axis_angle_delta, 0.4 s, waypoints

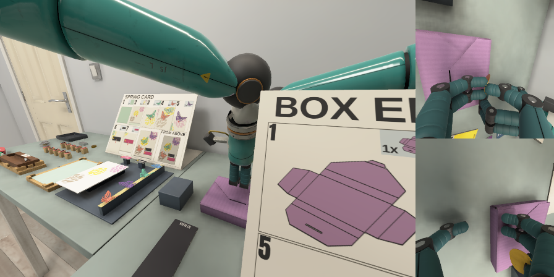R 513 -199 23, -25 15 -95, -83 46 30, 52, tips 0 -35 132, 12 34 133, -12 34 134. L 497 -128 67, 38 -20 -90, 79 -45 43, 0, tips 0 8 129, 12 -4 130, -12 -4 131. Base. Camera 200 -9 262, 95 -9 -30, -10 -100 0

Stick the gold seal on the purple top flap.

right position: -0.1 0.0 -0.5; rotation: -0.47 -0.85 0.24 0.4; gripper: 5.2; thumb: 0.0 0.0 0.0; index: 0.0 -0.2 0.2; middle: 0.0 0.1 0.0
left position: -0.5 0.2 -1.5; rotation: 0.10 0.99 -0.02 0.9; thumb: 0.0 -0.2 -0.1; index: 0.0 0.2 -0.1; middle: 0.0 0.4 -0.2
base: 0.0 0.0 0.0
